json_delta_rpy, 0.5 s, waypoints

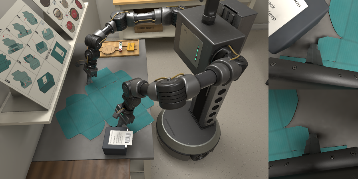R 728 -212 17, 37 19 -91, 26 -96 -10, 0. L 621 180 17, 41 3 -91, 27 -96 9, 0. Base. Camera 677 764 943, -17 -65 -74, -95 32 -6

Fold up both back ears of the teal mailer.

{"right": {"position": {"x": -6.4, "y": 19.5, "z": 42.9}, "rotation": {"roll": 12.0, "pitch": 3.2, "yaw": 0.3}}, "left": {"position": {"x": 4.0, "y": -19.3, "z": 41.8}, "rotation": {"roll": -12.2, "pitch": -3.6, "yaw": 0.4}}}
